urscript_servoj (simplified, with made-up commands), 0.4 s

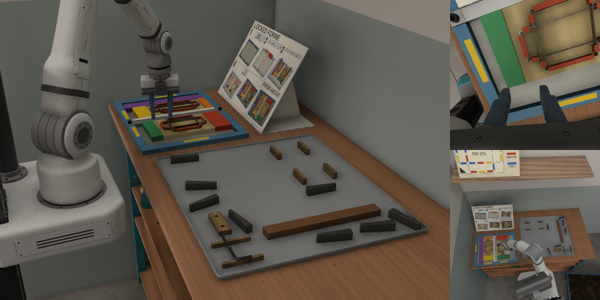R joints -41 17 123 1 40 -36, 374 278 86, 0 1 -100, 97 -24 -1, 40. Torso joints 447. Base. Camera -35 -1199 692, 35 83 -43, 92 -39 -1
servoj([-0.7209, 0.2972, 2.1478, 0.0115, 0.6966, -0.6203])
rq_move(162)
set_torso([0.447])
set_base([0.000, 0.000, 0.0000])

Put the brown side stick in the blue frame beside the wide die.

servoj([-0.4762, 0.2293, 2.2221, 0.0006, 0.6985, -0.6269])
